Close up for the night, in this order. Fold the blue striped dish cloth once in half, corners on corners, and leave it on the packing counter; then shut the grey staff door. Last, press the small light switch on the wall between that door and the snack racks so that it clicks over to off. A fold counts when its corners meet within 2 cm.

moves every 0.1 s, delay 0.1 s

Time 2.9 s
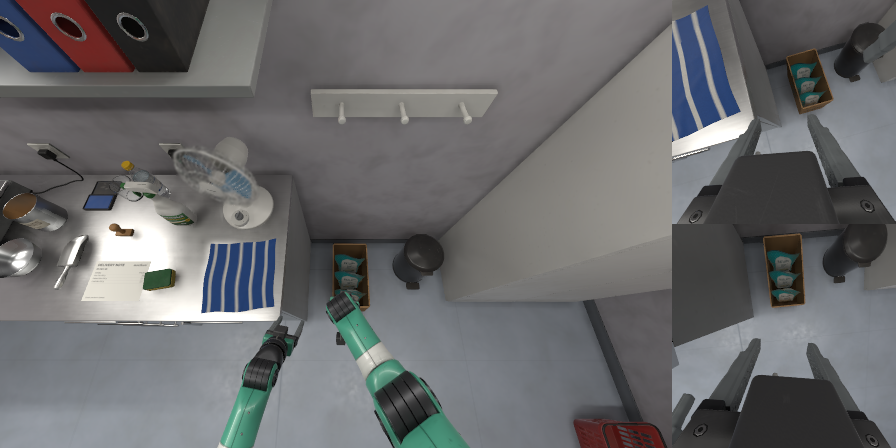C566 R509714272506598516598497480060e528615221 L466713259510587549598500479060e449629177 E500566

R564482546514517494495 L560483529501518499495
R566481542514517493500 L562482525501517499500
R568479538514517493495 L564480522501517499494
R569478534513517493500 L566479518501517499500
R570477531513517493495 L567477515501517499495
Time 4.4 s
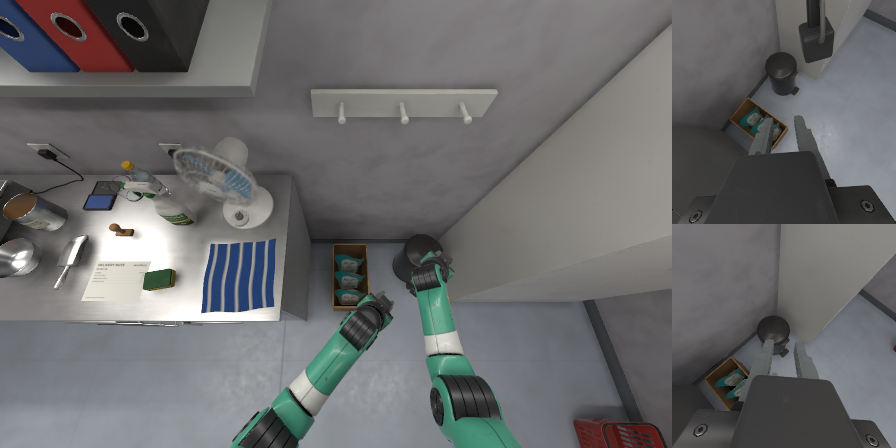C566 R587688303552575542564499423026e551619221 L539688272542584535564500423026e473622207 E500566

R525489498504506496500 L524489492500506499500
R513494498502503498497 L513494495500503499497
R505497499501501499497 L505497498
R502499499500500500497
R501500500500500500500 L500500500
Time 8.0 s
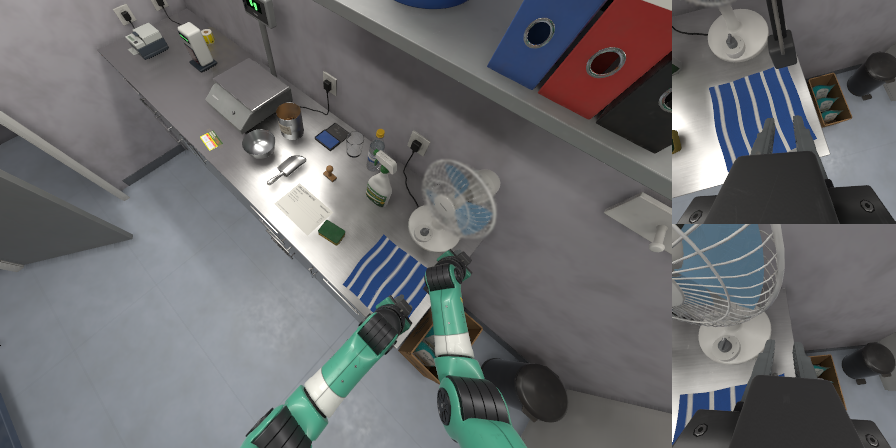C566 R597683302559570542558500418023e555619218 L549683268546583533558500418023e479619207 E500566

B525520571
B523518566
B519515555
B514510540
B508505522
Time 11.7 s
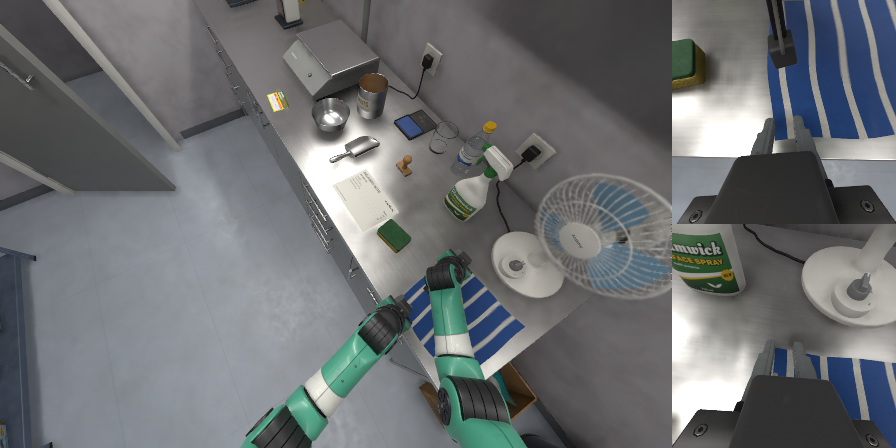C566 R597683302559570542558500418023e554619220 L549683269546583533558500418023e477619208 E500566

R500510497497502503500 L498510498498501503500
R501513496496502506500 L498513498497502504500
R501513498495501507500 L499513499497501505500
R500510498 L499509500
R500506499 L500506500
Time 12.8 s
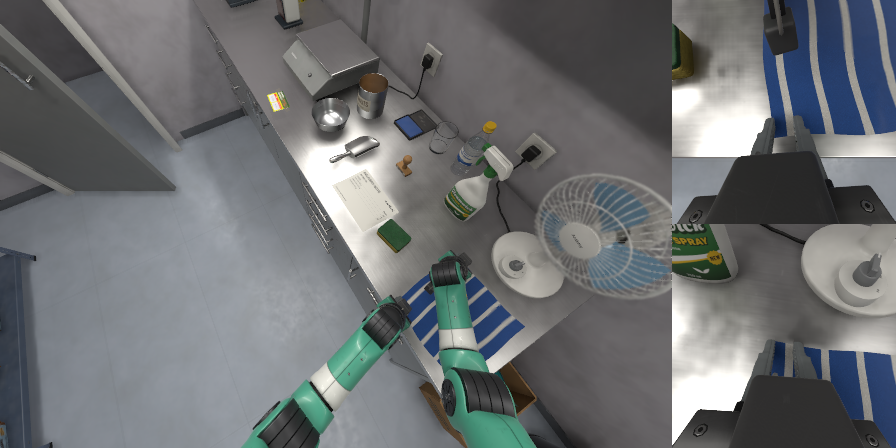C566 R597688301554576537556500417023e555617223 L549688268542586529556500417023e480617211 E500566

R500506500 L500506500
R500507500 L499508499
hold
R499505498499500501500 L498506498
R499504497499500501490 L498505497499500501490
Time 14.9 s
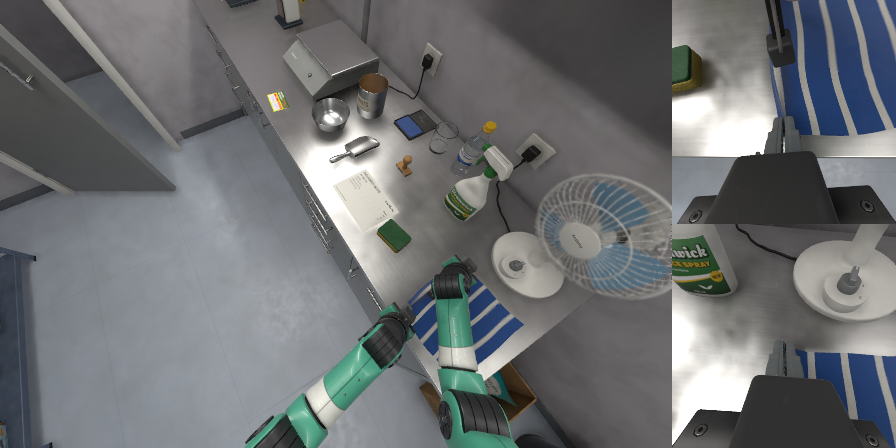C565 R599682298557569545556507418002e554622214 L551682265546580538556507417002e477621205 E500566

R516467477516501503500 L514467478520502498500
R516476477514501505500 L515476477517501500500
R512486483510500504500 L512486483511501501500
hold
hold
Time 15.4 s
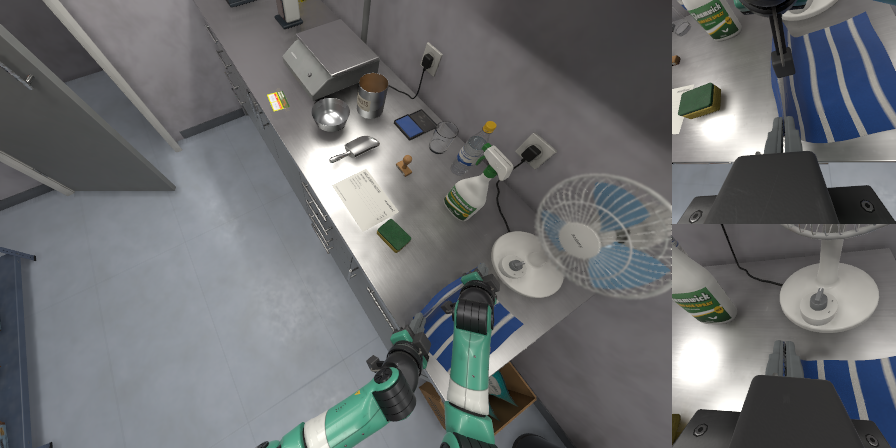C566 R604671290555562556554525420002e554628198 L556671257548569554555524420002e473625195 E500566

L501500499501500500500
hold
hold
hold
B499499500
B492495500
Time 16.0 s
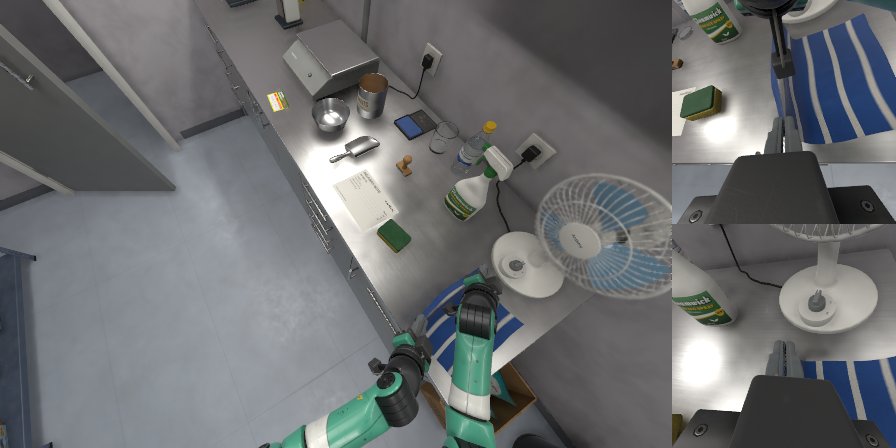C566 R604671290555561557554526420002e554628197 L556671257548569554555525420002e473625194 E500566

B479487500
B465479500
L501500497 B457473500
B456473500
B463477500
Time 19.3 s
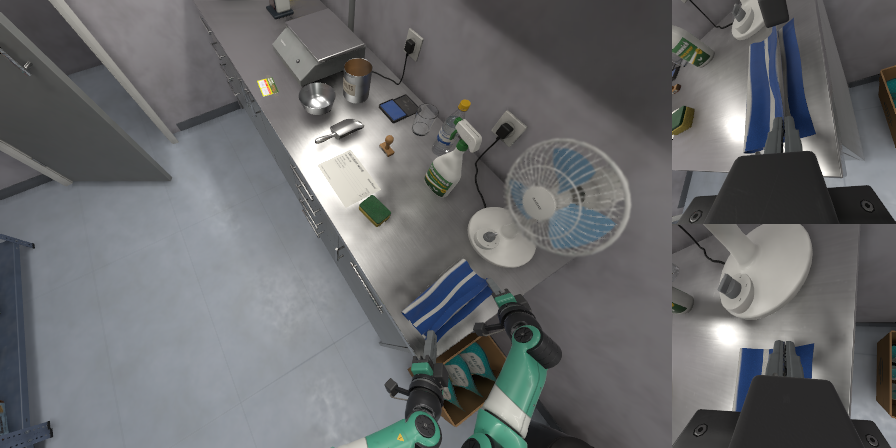C566 R613683282522574564550548428002e561627197 L565683248540561569550548428002e487619191 E500566

hold
hold
hold
hold
R501501499499500499500 L500500499500500499500
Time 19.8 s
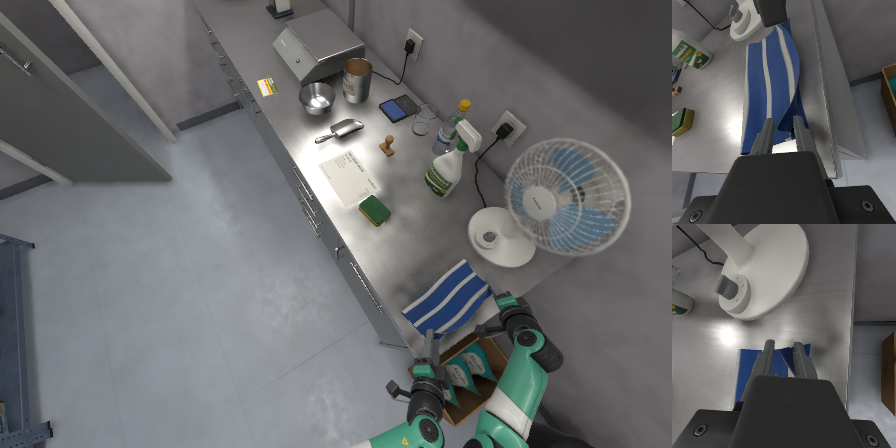C566 R614684282521573565549550428024e562627196 L566684247540560569549550428024e489618191 E500566

R502501497495500497500 L502501497495500496500
R504502494490500493500 L504501494490500493500
R505502492486501488500 L505501492485499490500
R506502490484501484500 L507501491482500488500
R507501489484502481500 L507501490479499488500
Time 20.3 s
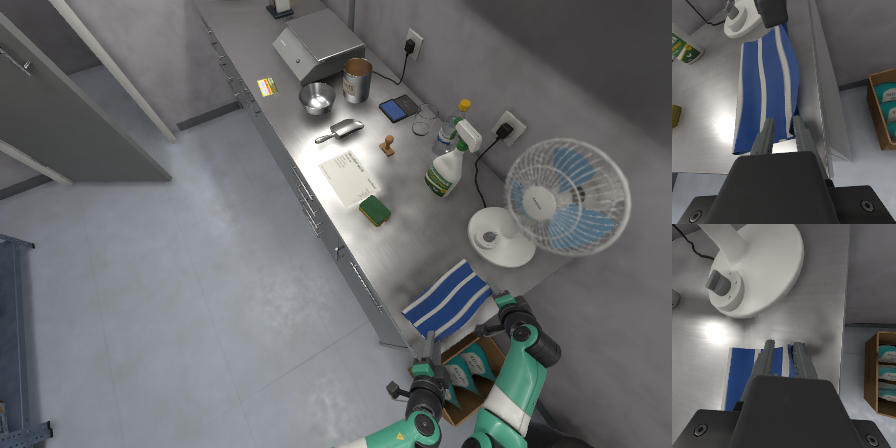C566 R615685280527577558552539424024e562627197 L567684245544564563552539424024e487619191 E500566

R508501488485502480500 L508502489478499489500
R508502489485502479500 L508503489478500489500
R507503490486502480500 L508505489480500489500
R505506492488501484500 L506507492484500490500
R503508495492500489500 L504508495489500493500
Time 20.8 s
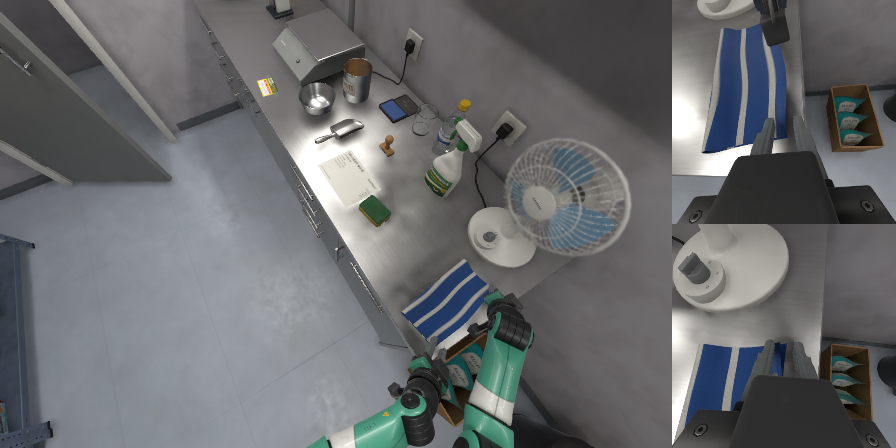C566 R617686276548577542556509418024e559627198 L570685241553572545556509418024e483621193 E500566

R502507497 L502507497
R501505499498500497500 L501504499497500498500
hold
hold
hold
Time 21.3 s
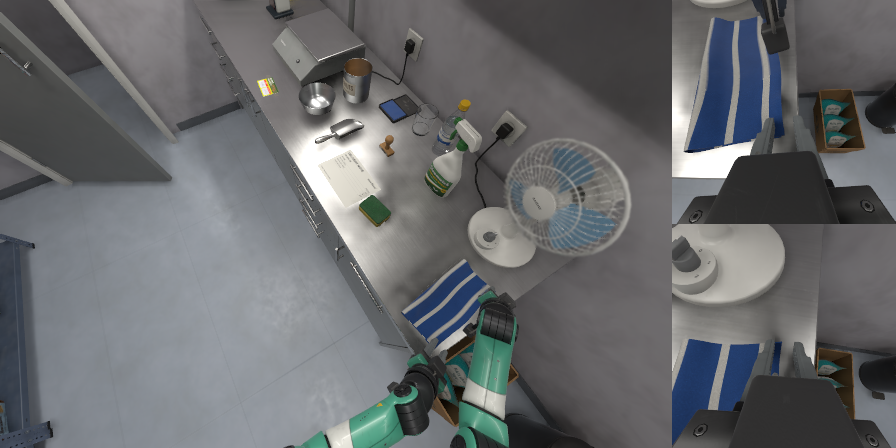C566 R618688275554575537557500418024e558627199 L570687240557572540557500418024e482621195 E500566

hold
R498489498501500498500 L498489499
R494478497503499496500 L493478500
R479473498504494495500 L480470510501497497500
R464476501505489496497 L465470522502493494497
R452483502504485498500 L450479532503490494500
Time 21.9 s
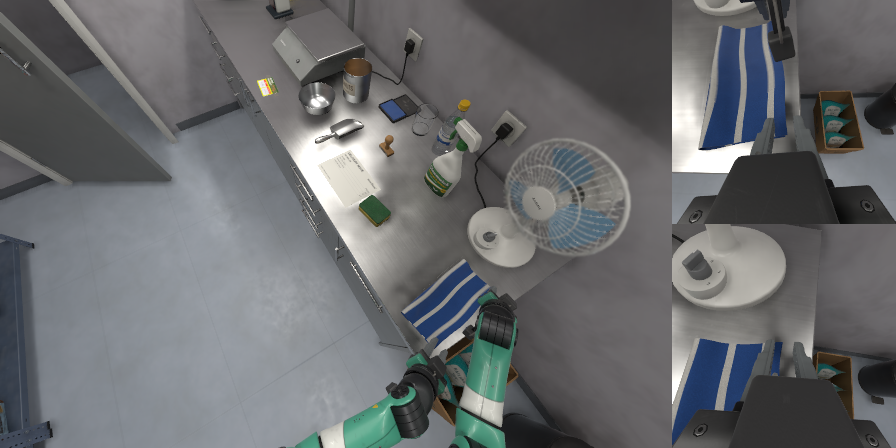C566 R615682275556572541559500419024e556628196 L568681242557571540558500418024e479623194 E500566

R448489501503483499500 L440490536502488496500
R447493498501482500497 L434504533501487500497
R447496495500482500494 L431515528499487503494
R447498492499481500500 L429523522498487505500
R447500490499481501497 L428527518496487506497
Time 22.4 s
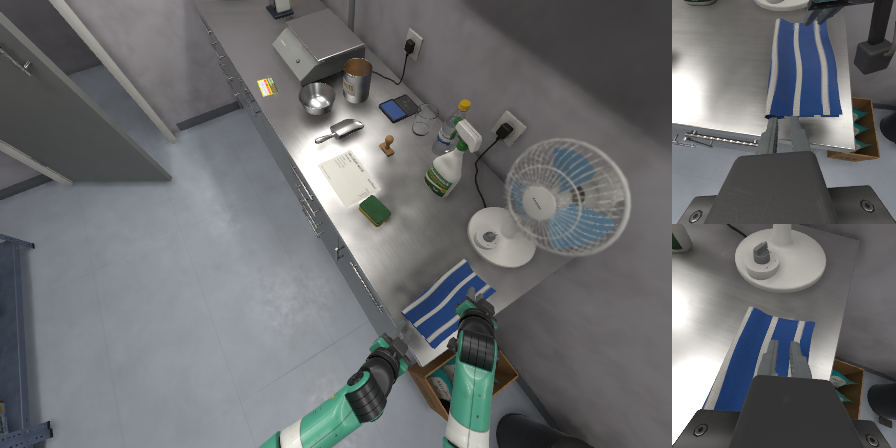C566 R596678274546571554575501434015e550629184 L545680253553569549569499428015e463628190 E500566

R448500488499481501500 L427530513495487507500
R449500486498481501500 L427532508494488508500
R450500484498481501500 L427534501493488508500
R450500482498481501496 L428535497492488508496
R452500480498481500500 L429535491491487508500
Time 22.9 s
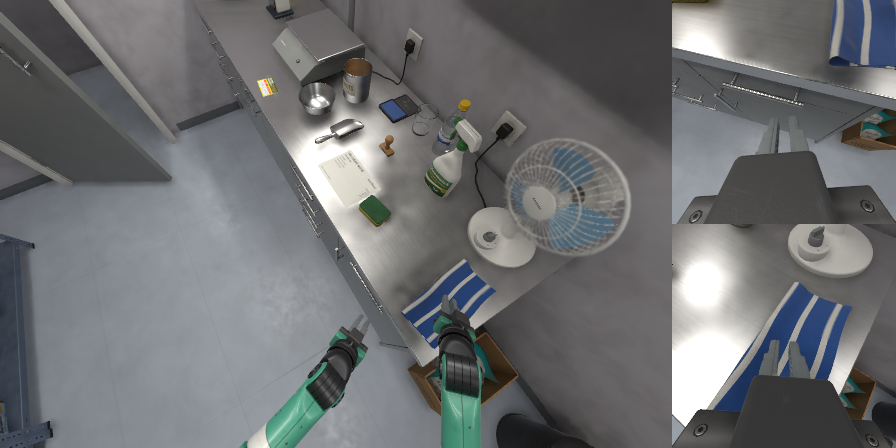C566 R576678269531572562589501454006e548629172 L517692257538577551580501439006e453629185 E500566

R452500478497480500500 L429534486490487508500
R453500475497480500500 L430532481490487508500
R453499472497479501494 L430528476491487507494
R453500468496478501500 L431519472492486505500
R452501463495476501500 L432511469493485504500
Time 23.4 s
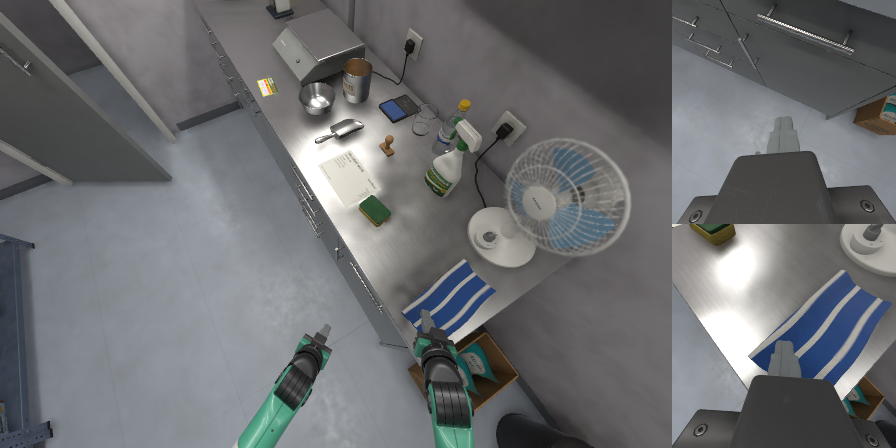C565 R558678260515575565598500479000e550626161 L491704251523586546588502453000e446629176 E500566

R454507457493475500500 L436505465493484503500
R457513452492475500500 L440502462493485502500
R460518453491476499500 L446501458493485502500
R463522456490476499500 L451500456494485502500
R471533456488479499500 L461499460494487501500
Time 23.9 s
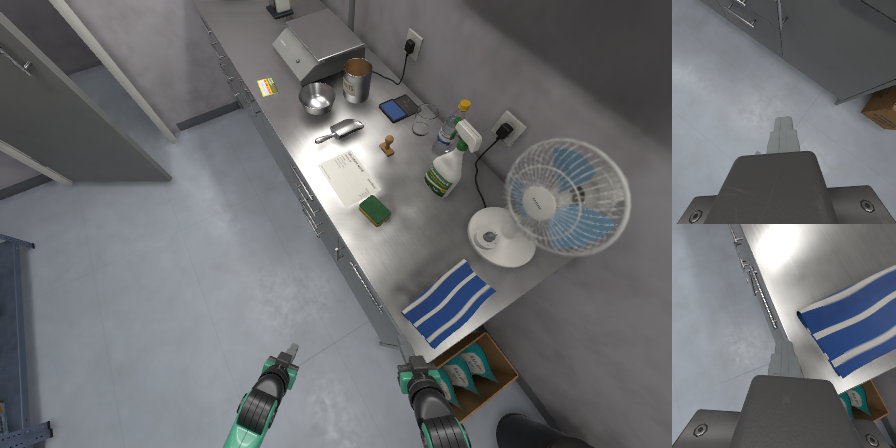C566 R542681244495580559600499510000e556622149 L467706237512591541596501471000e442626161 E500566

R480544455485482498500 L470498465495489501500
R489551454484487497500 L479498472496491500500
R495549456484490496500 L485498478497493500500
R499541462486492497500 L489498484498495500500
R501532470489494497500 L492498488
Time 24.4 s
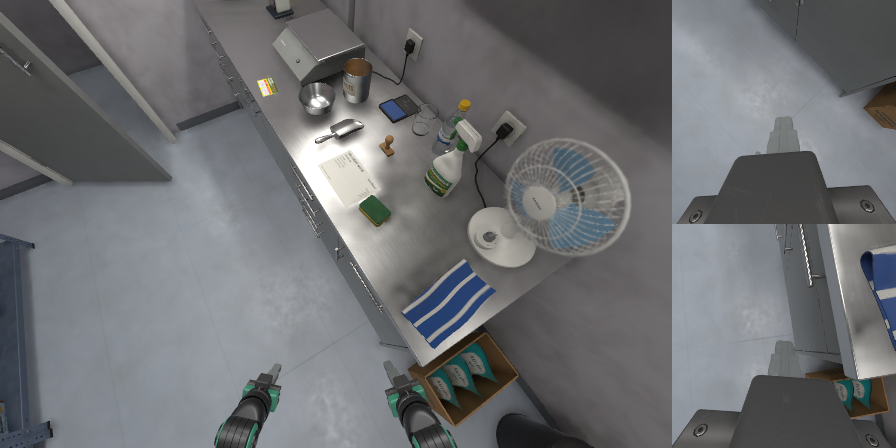C566 R535698227487590542595499530000e561620148 L457705225506593536599500484000e444622149 E500566

R501520480 L495499493499498500500
R501511489496498499500
hold
hold
hold
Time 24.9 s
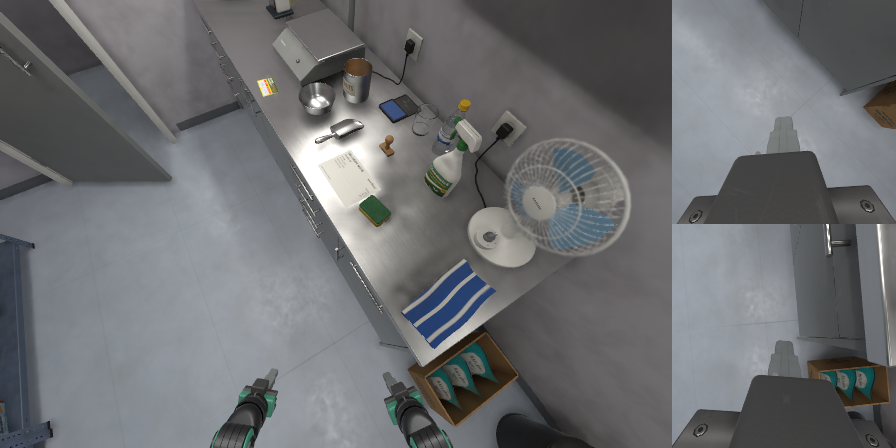C566 R536704221488593534594500535000e562620148 L456705223505593535599500486000e446621147 E500566

hold
hold
B502502500
B505506501
R499500501 B508510501
B511515502
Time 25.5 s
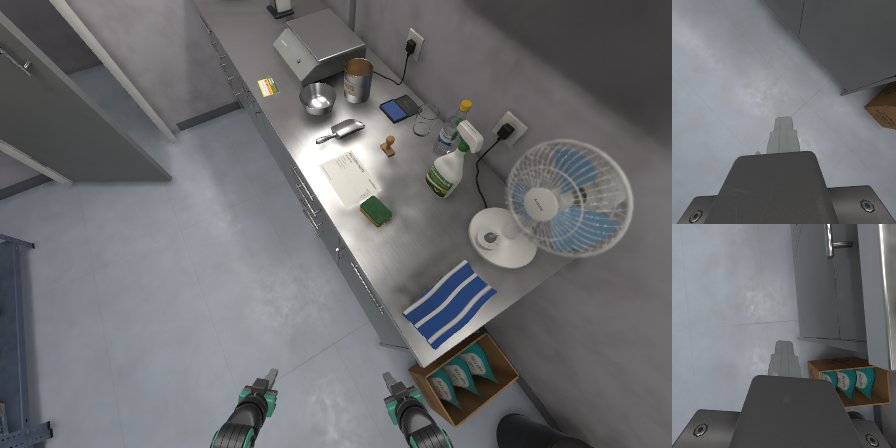C566 R536704221488593533594500535000e562620148 L456705223505593535599500486000e446621146 E500566

B514519503
B517523503
B520527504
B523530504
B526534505
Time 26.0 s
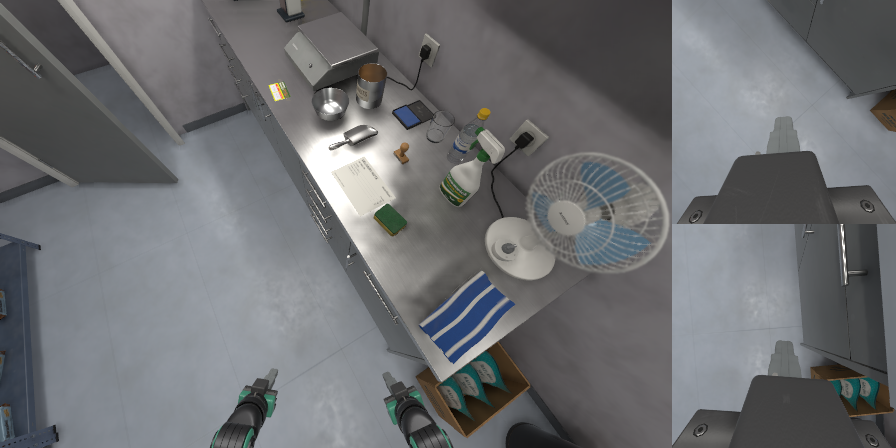C566 R536704221488593533594500535000e563620147 L456705223505593535599500486000e447621146 E500566

B528538505
B531542506
B533545506
B536548506
B538550507
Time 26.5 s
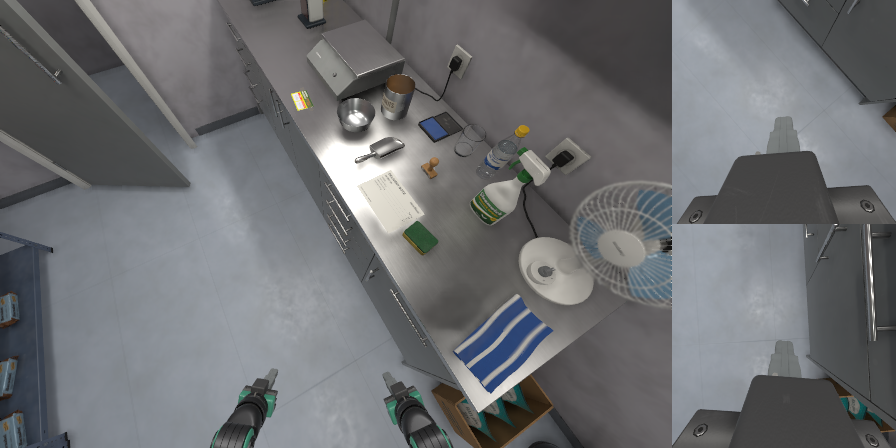C565 R536704221487593534594500534000e564620147 L456705223505593536599500486000e448621145 E500566

B540553508
B541555508
B543558508
B544559508
B545561508
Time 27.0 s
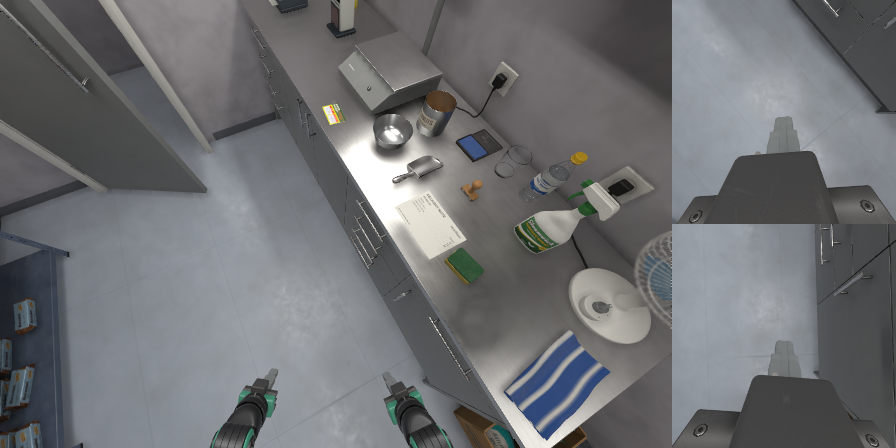C566 R536704221487593533594500534000e565620146 L456705223505593535599500486000e449621144 E500566

B546562508
B547563509
B548564509
B548564509
B548564509
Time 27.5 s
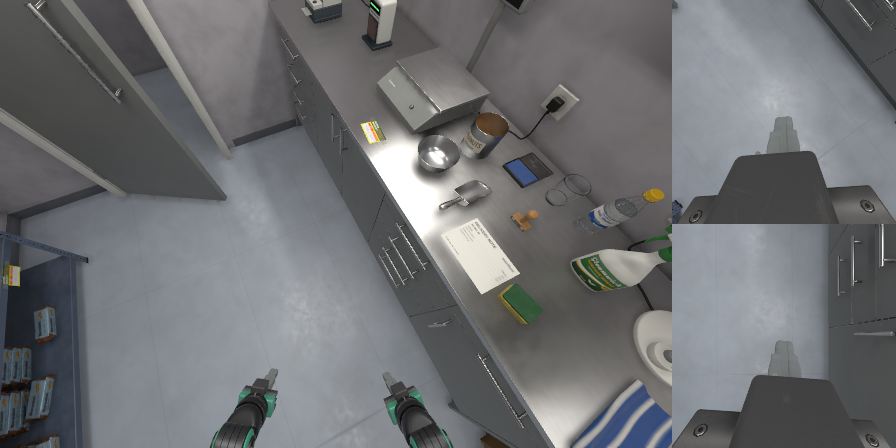C566 R536704221487593533594500534000e565620146 L456705223505593535599500486000e449621144 E500566

B547564509
B547564508
B547563508
B546562508
B545560509
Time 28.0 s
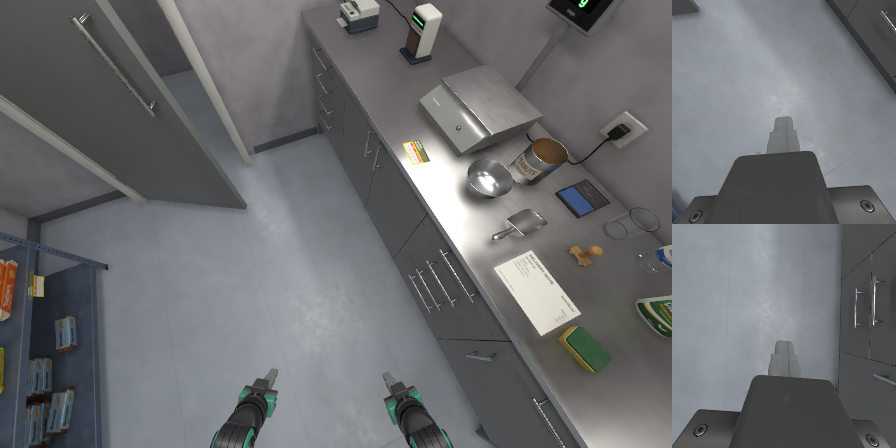C565 R536704221487593534594500534000e565620146 L456705223505593535599500486000e449621144 E500566

B543558508
B542556508
B541555507
B539552507
B537549507
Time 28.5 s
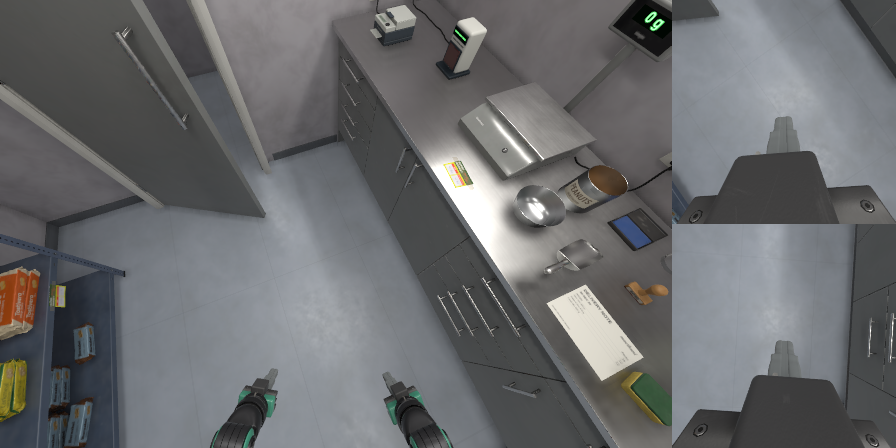C565 R536704221487593533594500534000e565620146 L456705223505593535599500486000e448621145 E500566

B534546507
B532544506
B530540505
B527536505
B524532505
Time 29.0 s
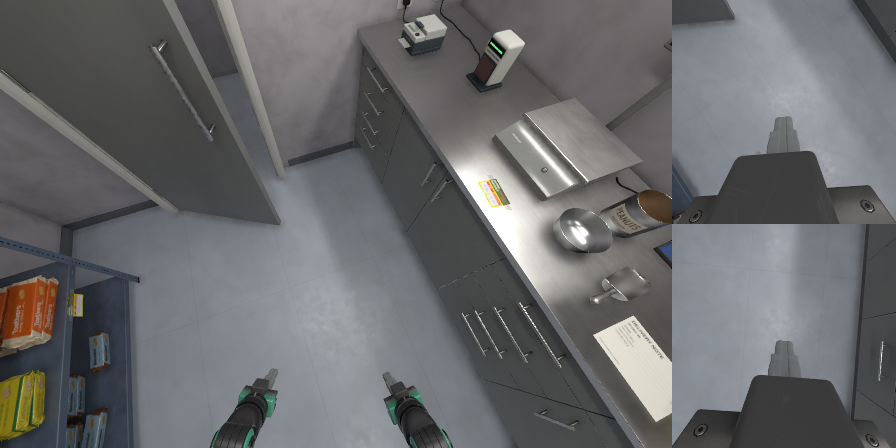C565 R535704221487593533594500534000e564620147 L455705223505593535599500486000e448621145 E500566

B522529504
B519525503
B516521503
B512517502
B509513502
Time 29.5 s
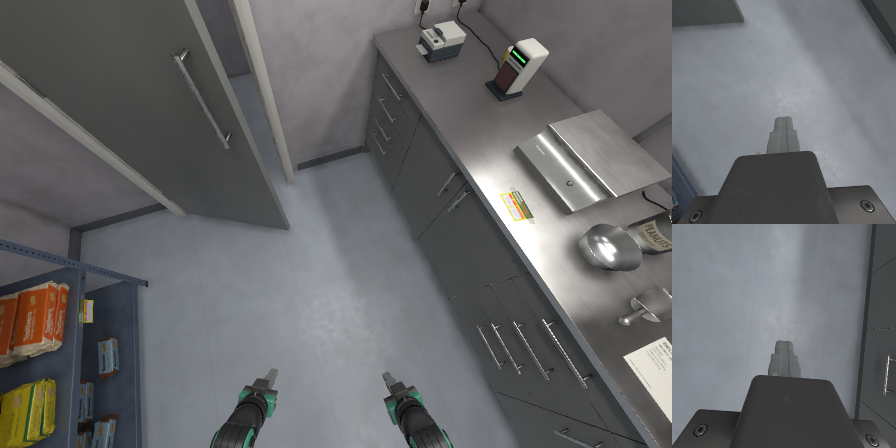C565 R536704221488593533594500534000e563621148 L456705223505593535599500486000e447621146 E500566

B506508501
B503504501
B502502500
B504504501
B507509501
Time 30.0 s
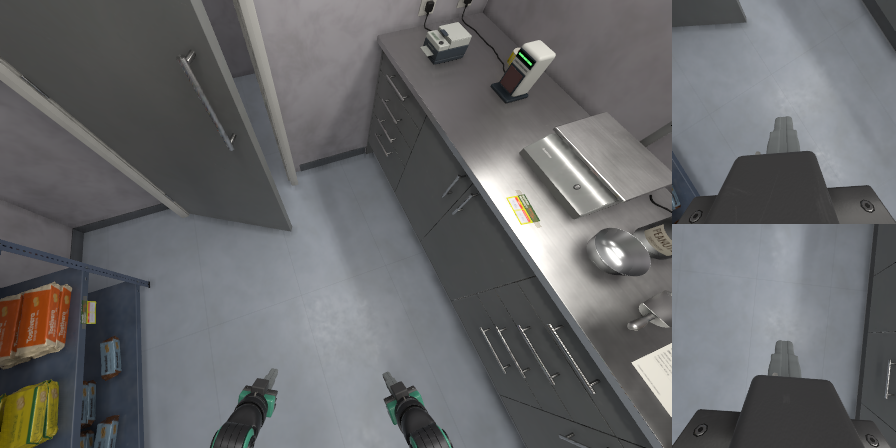C566 R536704221488593533594500534000e562620148 L456705223505593535599500486000e446621146 E500566

B511514502
B514518502
B517522503
B520526503
B523531504
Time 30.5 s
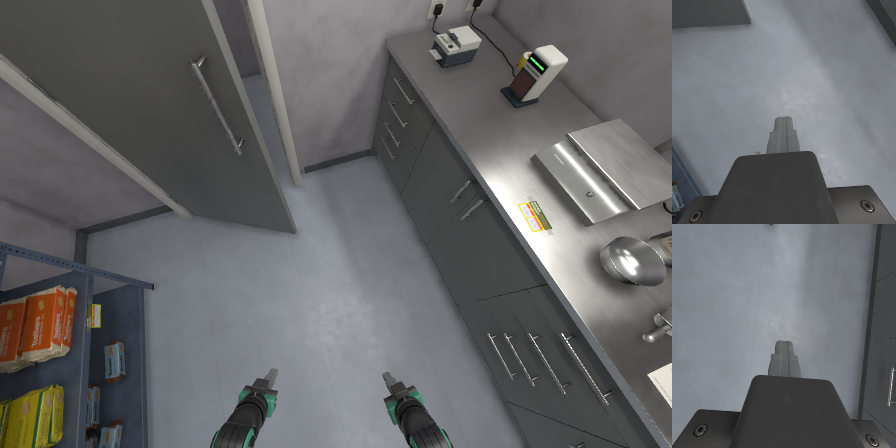C566 R536704221488593533594500535000e563620147 L456705223505593535599500486000e447621146 E500566

B525534504
B528538505
B531541505
B534544506
B536547506
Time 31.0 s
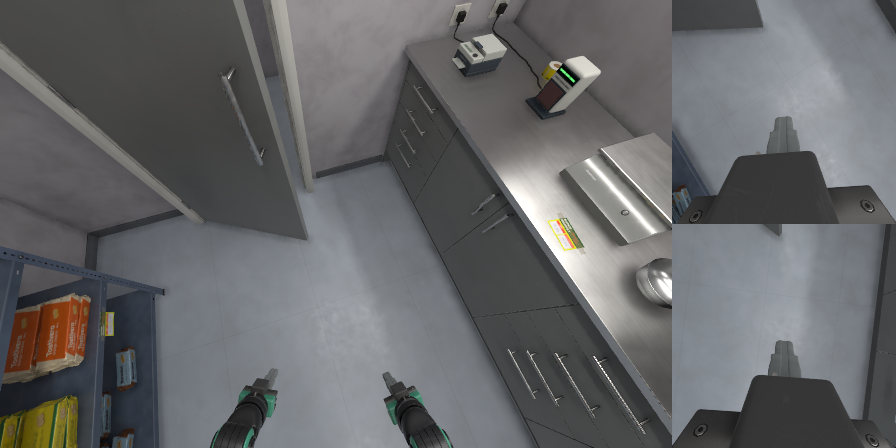C566 R536704221487593534594500535000e564620147 L456705223505593535599500486000e448621145 E500566

B537550507
B539553507
B541555507
B543557507
B545559508
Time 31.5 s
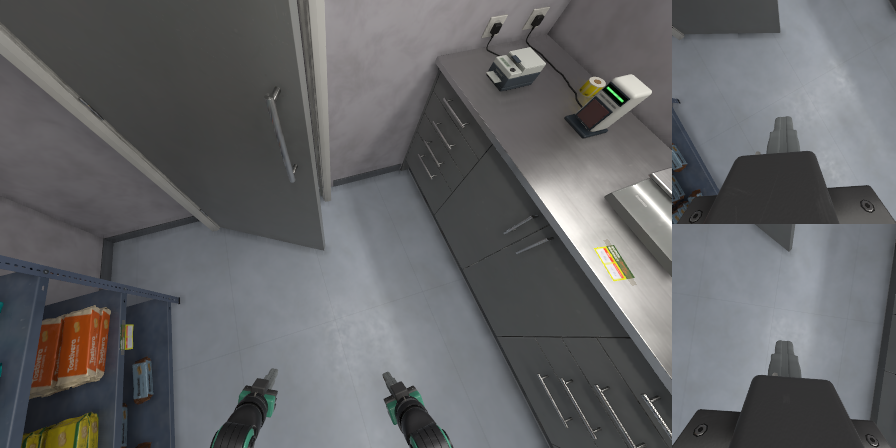C566 R536704221487593534594500534000e565620146 L456705223505593535599500486000e448621144 E500566

B546561508
B547562508
B547562508
B547563508
B548564508
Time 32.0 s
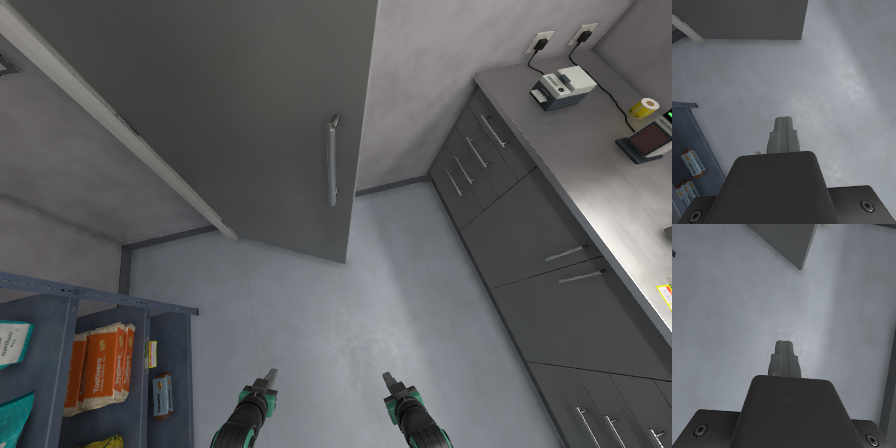C565 R536704221487593534594500534000e565620146 L456705223505593535599500486000e449621144 E500566

B548564509
B548564509
B547563508
B547563508
B546561508
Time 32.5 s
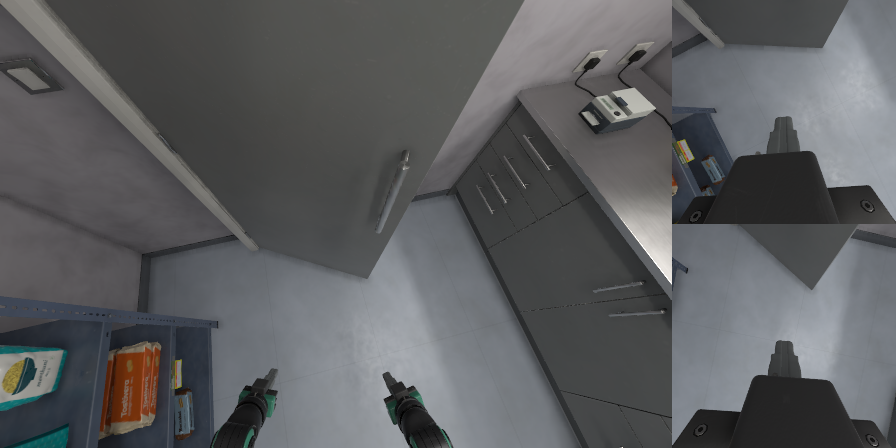C565 R536704221487593534594500534000e565620146 L456705223505593535599500486000e449621144 E500566

B545560508
B544558507
B543556507
B541554507
B539552507
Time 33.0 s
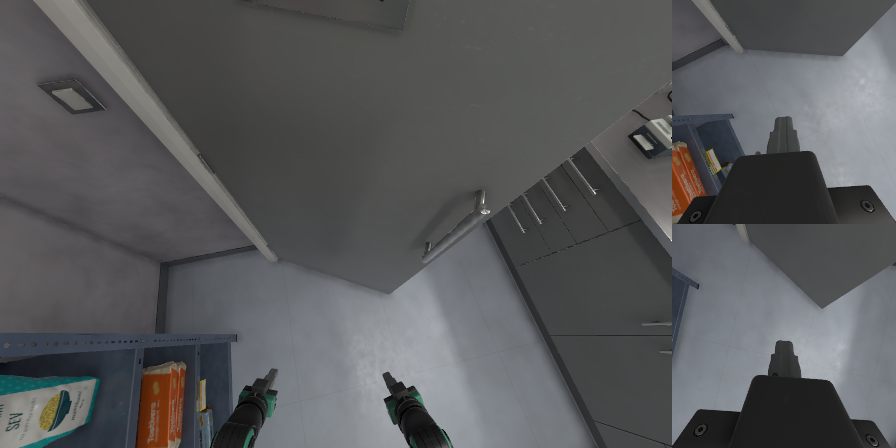C565 R536704221487593534594500534000e565620146 L456705223505593536599500486000e448621145 E500566

B536549507
B534546506
B532542505
B530539505
B527536505
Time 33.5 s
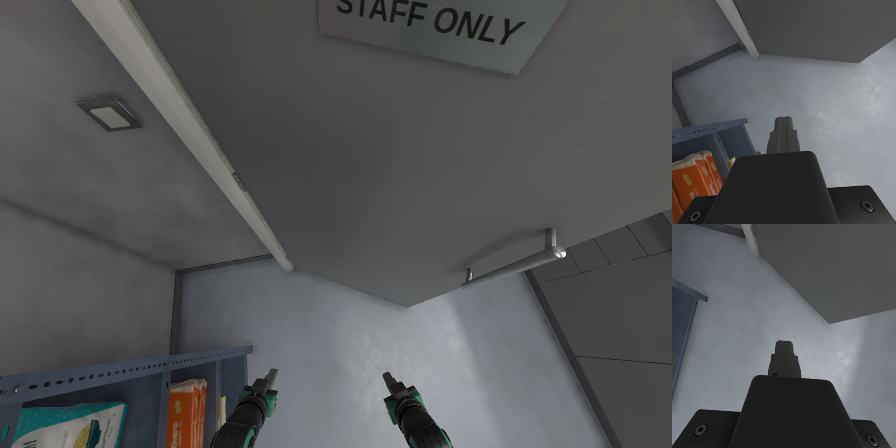C565 R535704221487593534594500534000e564620147 L455705223505593535599500486000e448621145 E500566

B524532504
B522528504
B519524503
B515520503
B510516502
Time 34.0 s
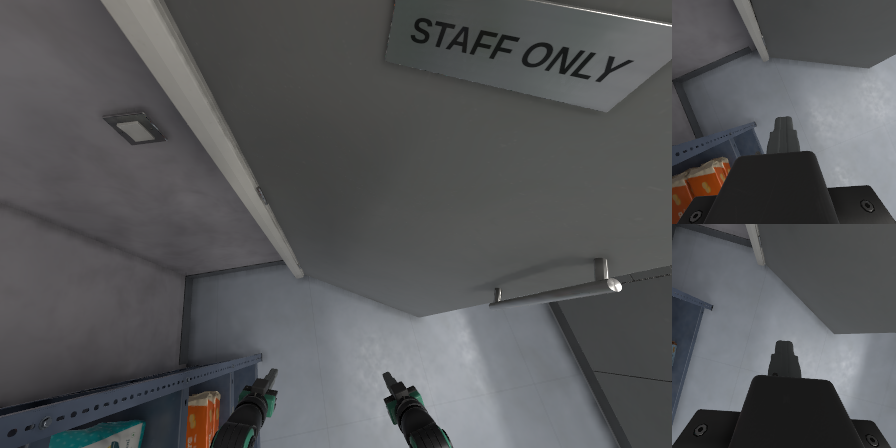C565 R536704221487593534594500534000e563621148 L456705223505593535599500486000e447621146 E500566

B504511502
B500506501
hold
hold
hold
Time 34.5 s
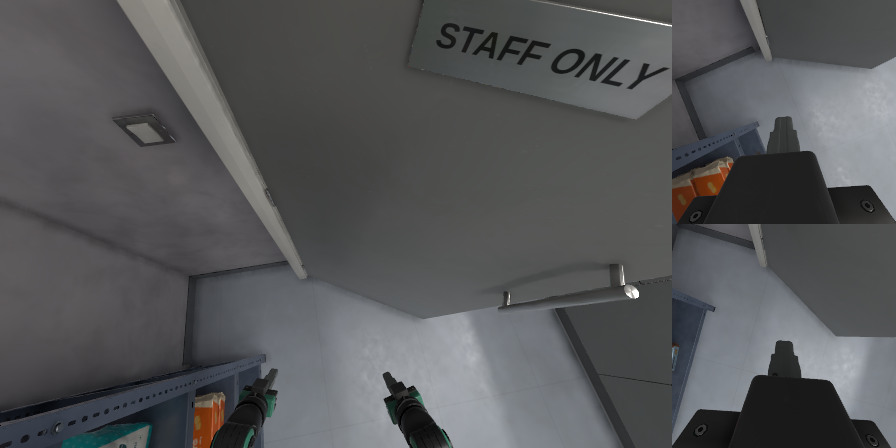C566 R536704221488593533594500534000e562620149 L456705223505593535599500486000e446621147 E500566

hold
hold
R503487504503502500500
R507474508506504500500
R512456515511507500500
R516443521515510501500
